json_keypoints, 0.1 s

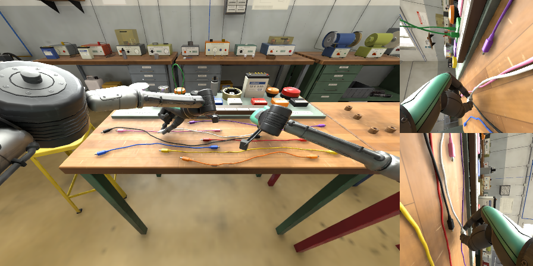R 616 -265 889, 29 -65 -70, 93 36 6, 1, tips 14 35 124, 16 57 125, 7 44 69, -10 40 61, -21 39 56. L 609 144 891, -27 66 -70, -90 -43 -6, 1, tips 15 -34 124, 16 -56 126, 6 -44 68, -9 -40 60, -21 -39 55. Base. Head 0 27. Camera 190 0 1220, 77 0 -64, 0 -100 0
{"right": {"points": [581.1, -187.8, 973.9, 606.5, -269.2, 888.8, 625.8, -261.7, 889.9], "thumb": [14.4, 34.7, 123.9], "index": [16.0, 56.9, 125.2], "middle": [6.7, 43.9, 68.7], "ring": [-9.9, 39.7, 61.2], "little": [-20.8, 39.5, 55.6]}, "left": {"points": [641.0, 64.0, 974.7, 599.6, 139.0, 890.0, 618.7, 148.0, 891.3], "thumb": [14.6, -33.7, 124.2], "index": [16.0, -56.0, 125.7], "middle": [6.3, -43.8, 68.2], "ring": [-9.5, -39.8, 60.0], "little": [-21.1, -39.5, 54.8]}, "base": [0.0, 0.0, 0.000], "head": [0.001, 0.471]}

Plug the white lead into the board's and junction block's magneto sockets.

{"right": {"points": [580.6, -188.0, 981.3, 606.3, -269.2, 896.2, 624.9, -262.0, 897.3], "thumb": [15.2, 37.9, 122.8], "index": [16.0, 53.4, 124.2], "middle": [6.6, 43.9, 66.7], "ring": [-9.9, 40.7, 59.4], "little": [-20.5, 39.4, 54.8]}, "left": {"points": [640.5, 64.1, 981.1, 599.6, 139.3, 896.4, 617.6, 147.8, 897.6], "thumb": [15.2, -39.0, 122.9], "index": [16.5, -50.6, 123.8], "middle": [6.3, -43.7, 66.9], "ring": [-10.0, -41.4, 59.4], "little": [-21.0, -40.5, 54.0]}, "base": [0.0, -0.1, 0.000]}
